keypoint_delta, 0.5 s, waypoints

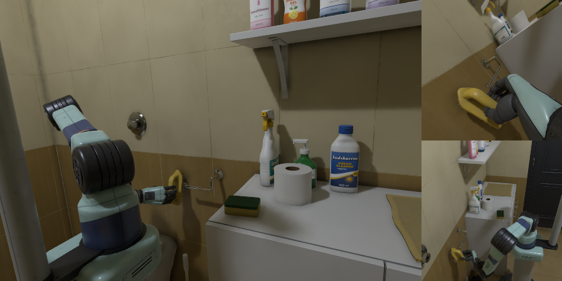R -208 426 1061, 47 24 85, 88 -13 -45, 21, tips 15 27 124, 22 64 126, 4 63 126, -12 61 122, -28 60 109. Camera 1148, -1 20 98, 100 6 0

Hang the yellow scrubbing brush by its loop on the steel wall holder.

R558509471517486494490492507t501522493i499489497m501494498r500495498l500500500
